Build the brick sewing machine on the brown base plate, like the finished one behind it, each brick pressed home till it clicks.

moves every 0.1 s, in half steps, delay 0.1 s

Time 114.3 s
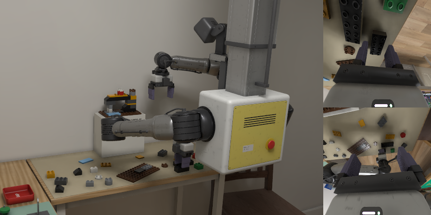C514 R504605729500600500585500553094e585569740 L532673688500600500555500416045e456624657

L500524500
L500516500
hold
L500502500
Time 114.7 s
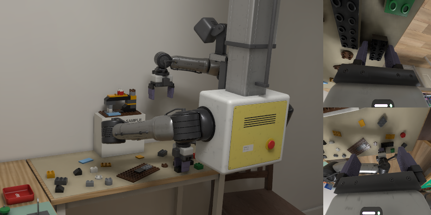C514 R504605729500600500585500553094e585569740 L532677687500600500555500416045e457626656

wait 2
L500500500500500500460
L500500500500500500460
L500500500500500500460
hold
L500500500500500500463
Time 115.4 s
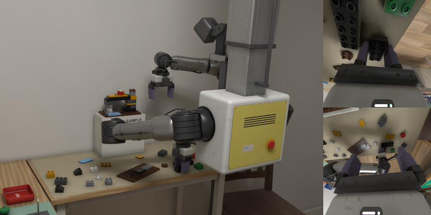C514 R504605729500600500585500553094e585569740 L532677687500600500555500416037e457627656

hold
hold
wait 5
L498480499500498500500
L491462497e489472499
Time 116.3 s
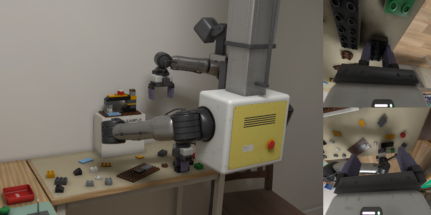C514 R504605729500600500585500553094e585569740 L532677687500600500555500416030e457627656

L469462488500494500500e473468479
L445474477500488500500
L416486463500482500500
L394496454500480500500
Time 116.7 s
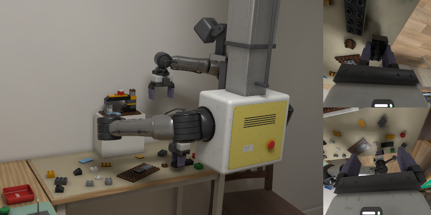C514 R504605730500600500585500553094e585570740 L526670685500600500559500419030e451621651

L381500450500480500500
L378500449498478501500
L378500447498478501500
L383502450500480500500e471470362
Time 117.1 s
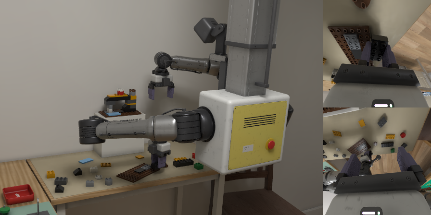C514 R504605729500600500585500553094e585570740 L502670675500600500570500429030e438617624

L397504456501480502500e484472386
L418506464501482502500
L447512478500488500500
L472518490500494500500
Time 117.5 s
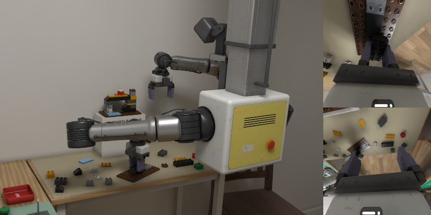C514 R504605729500600500585500553094e585569740 L480670666500600500580500440030e434612599

L489520497
L498516499
hold
hold
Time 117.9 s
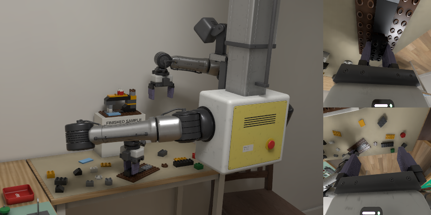C514 R504605729500600500585500553094e585569740 L476674664500600500581500442030e434613596

L501500502
hold
hold
hold
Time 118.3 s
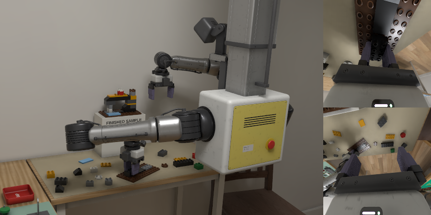C514 R504605729500600500585500553094e585569740 L476674664500600500581500442030e434613596

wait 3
L501500502
L503500503
L503502503
hold
L500504500
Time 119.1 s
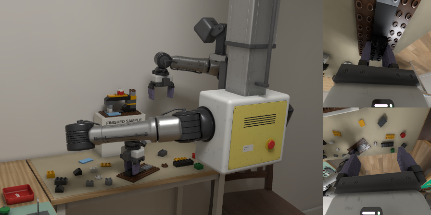C514 R504605729500600500585500553094e585569740 L476675665500600500581500442030e434613597

L500506500
L500518500
L500528500
L500528500
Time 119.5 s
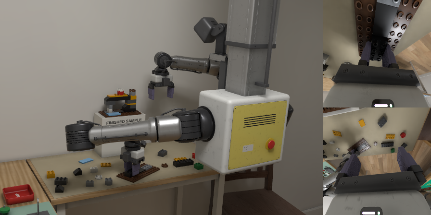C514 R504605729500600500585500553094e585569740 L476676665500600500581500442030e434613597

hold
L500514500
L500504500
L500502500
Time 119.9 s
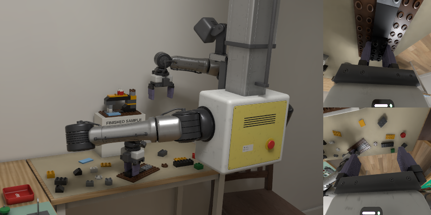C514 R504605729500600500585500553094e585570740 L476676665500600500581500442030e434614597

hold
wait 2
L500502500500500500513
hold
hold
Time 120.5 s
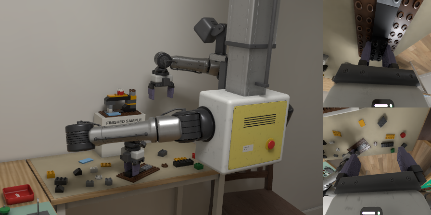C514 R504605729500600500585500553094e585569740 L476676665500600500581500442030e434614597

hold
hold
hold
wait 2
L498478501500504500500
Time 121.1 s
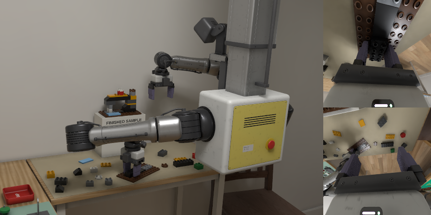C514 R504605729500600500585500553094e585569740 L476676665500600500581500442043e434614597

L491456505500510500500
L470444519500526500500
L450446534500546500533
L424464552500566500500
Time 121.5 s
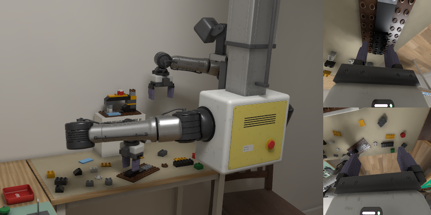C514 R504605729500600500585500553094e585569740 L474669666500600500576500435043e433611596

L402488563500580500500e498480528
L390500571500586500500e499486538
L385500574501586502500
L385500576501586502500
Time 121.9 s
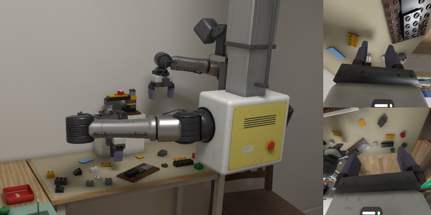C514 R504605729500600500585500553094e585570740 L455664679501600500531499405050e433607601

L385504576502586501500
L392506572502586501500
L401512565501582502500
L423520550501568502500
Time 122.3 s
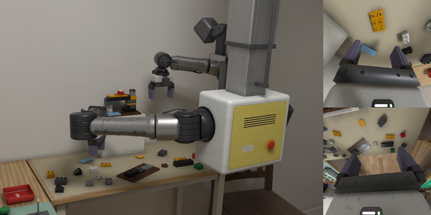C514 R504605729500600500585500553094e585570740 L431664695501600500470500405076e434607614

L448528535501550502500
L472528519501528502500
L490520507e504504513
L498512501e501498502
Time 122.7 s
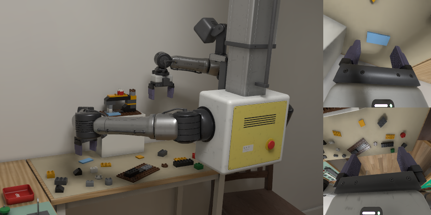C514 R504605729500600500585500553094e585570740 L419669703501600500437500423076e437610624

hold
hold
hold
L498510501
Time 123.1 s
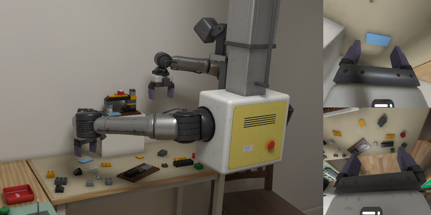C514 R504605729500600500585500553094e585570740 L419670703500600500436500423076e437610624

L498522499500502500500
L499532498
L502536499
L501528502
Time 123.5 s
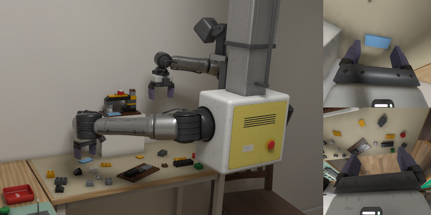C514 R504605729500600500585500553094e585569740 L419674703500600500436500423076e437612625

L500518500
L500508500
hold
L500500500
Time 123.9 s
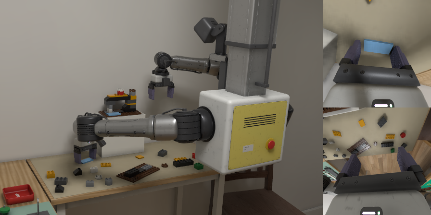C514 R504605729500600500585500553094e585569740 L419678703500600500436500423076e437614625

hold
L500500500500500500460
L500500500500500500460
L500500500500500500460
hold
L500500500500500500460
L500500500500500500460
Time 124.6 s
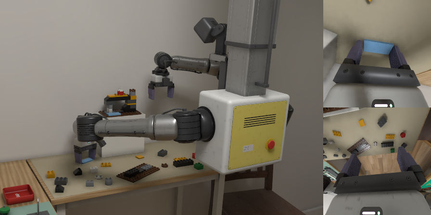C514 R504605729500600500585500553094e585569740 L419678703500600500436500423065e437614625

L500500500500500500490
L500500500500500500490
L500500500500500500490
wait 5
L514480492500498500500
L537462483
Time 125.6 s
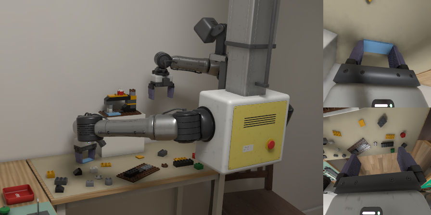C514 R504605729500600500585500553094e585569740 L419678703500600500436500423063e437614625

L568460469500498500500
L596474459499498498500e487480450
L622488455499496498500
L633496458499496498500
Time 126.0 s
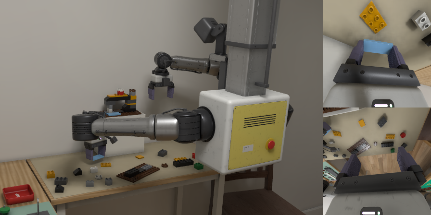C514 R504605729500600500585500553094e585570740 L435671696500600501437500422063e435610617

L634502466499496498500
L629502476498496499500
L619502487498496499500
L612500498499496498500
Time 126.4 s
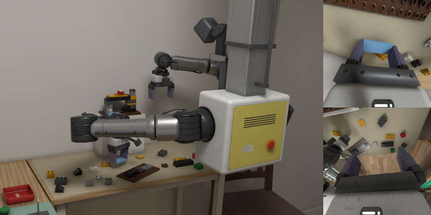C514 R504605729500600500585500553094e585570740 L462671689500600500440500420063e434610613

L595504505499496498500e509506545
L574508509
L545514510500498500500
L523518506
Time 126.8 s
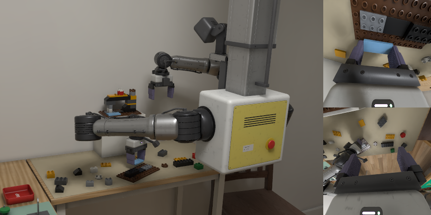C514 R504605729500600500585500553094e585569740 L480672690500600500442500419063e436612621

L509518502
L502514499
L500508500
hold
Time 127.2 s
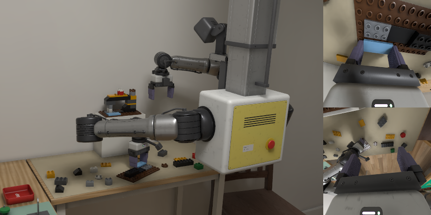C514 R504605729500600500585500553094e585569740 L482675691500600500442500419063e437614624

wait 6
L502500499
L504500499
L503502497
L501504498
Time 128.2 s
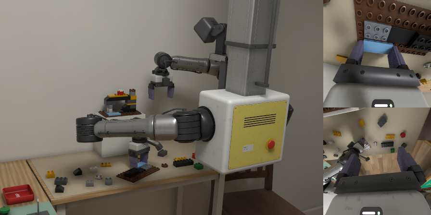C514 R504605729500600500585500553094e585569740 L483675690500600500442500419063e437615624

L500504500
L500506500
L500516500
L502526499
L502528499
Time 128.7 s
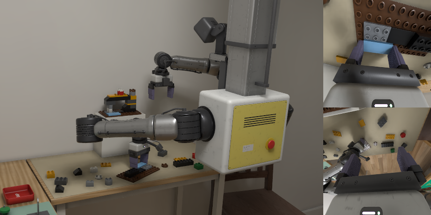C514 R504604729500600500585500553094e585569740 L483676690500600500442500419063e437615624

L502526499
L502516499
L502506499
L502504499
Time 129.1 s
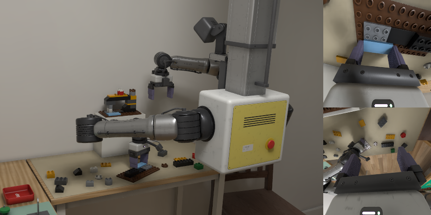C514 R504605729500600500585500553094e585569740 L483676690500600500442500419063e437615624

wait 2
L500502500
L500504500
L500516500
L500530500
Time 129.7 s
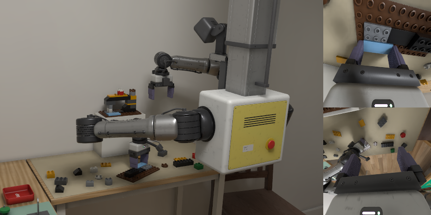C514 R504604729500600500585500553094e585569740 L483676690500600500442500419063e437615624

L500530500
L499526498
L499514498
L499502498
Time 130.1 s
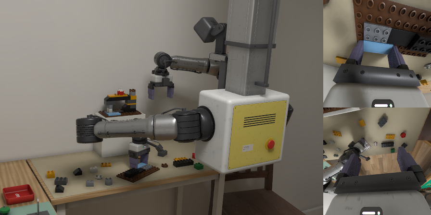C514 R504605729500600500585500553094e585569740 L483676690500600500442500419063e437616624

L500498500
hold
hold
hold
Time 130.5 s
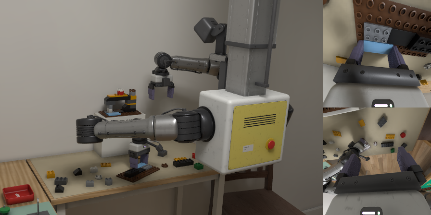C514 R504605729500600500585500553094e585569740 L483676690500600500442500419063e437616624

L500500500500500500513
hold
hold
hold
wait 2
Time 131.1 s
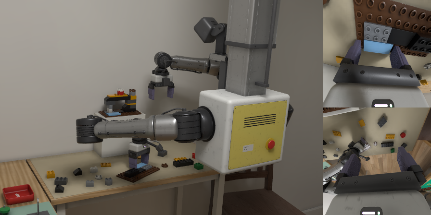C514 R504605729500600500585500553094e585569740 L483676690500600500442500419076e437616624

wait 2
L500494500
L500488500500500500460
L500490500500500500460
L500496500500500500460
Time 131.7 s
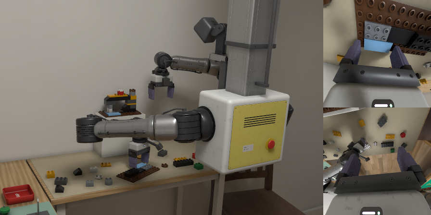C514 R504605729500600500585500553094e585569740 L483675690500600500442500419075e437615624

L500500500500500500460
L500500500500500500460
L500500500500500500461
hold
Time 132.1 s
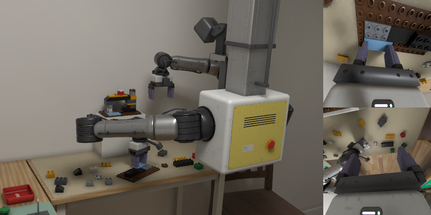C514 R504605729500600500585500553094e585569740 L483674690500600500442500419039e437615624

hold
hold
hold
L500502500
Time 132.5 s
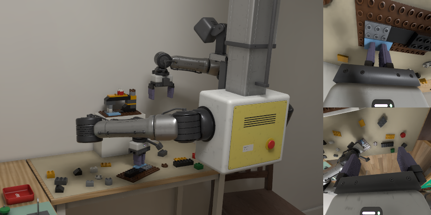C514 R504605729500600500585500553094e585569740 L483674690500600500442500419014e437615624

L500506500
L500512500
L500520500
L499528498
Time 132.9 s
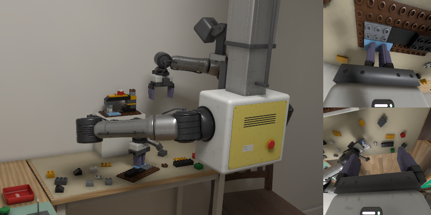C514 R504604729500600500585500553094e585569740 L483675690500600500442500419014e437615624

L499528498
hold
L499514498
L499504498
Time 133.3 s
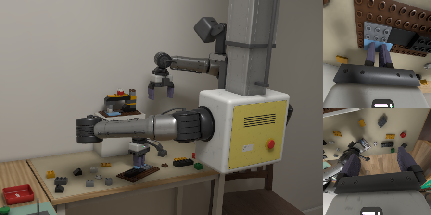C514 R504605729500600500585500553094e585569740 L483676690500600500442500419014e437616624

L499502498
hold
hold
hold
L499482498500496500500
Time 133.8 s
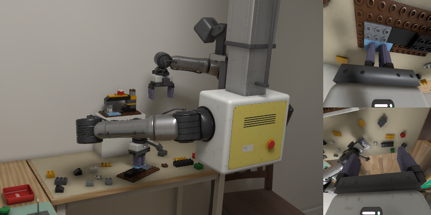C514 R504605730500600500585500553094e585569740 L483676690500600500442500419014e437616624

L495462497500490500500e494474495
L482454495500468500500
L467462489498444501531
L455480482500422500500
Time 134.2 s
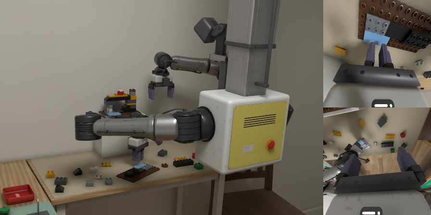C514 R504605730500600500585500553094e585570740 L480669689500600500456500410014e436612622

L443494477500408500500
L434500476500402500500
L432500475500402500500
L434500474500402500500e493490450
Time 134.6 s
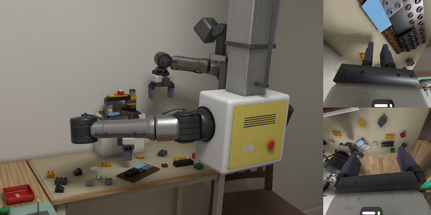C514 R504605729500600500585500553094e585569740 L468667685500600500521500402025e434611612

L434502474500400500500
L432500475500400500500
L432500475500400500500
L432500475498400501500
